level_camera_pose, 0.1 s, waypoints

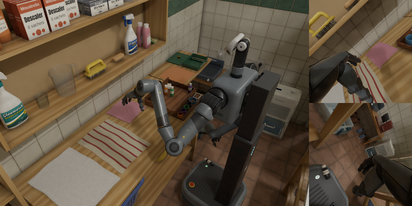R 494 1428 1274, 29 91 -30, 46 14 88, 48, tips 17 14 124, 26 79 125, 6 79 125, -13 40 67. L -123 885 1089, 0 100 0, 77 0 -64, 96, tips 17 13 122, 29 -106 123, 6 -107 125, -18 -107 121. Base. Camera 1969, 0 62 78, 100 0 0
R624857569529591470546514588048t500500500i500500500m500500500r500500500 L469721522500600500577500436096t500500500i500500500m500500500r500500500 B500500500

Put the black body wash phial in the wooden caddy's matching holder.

R624859569529590468570503571048r500500499 L469721523
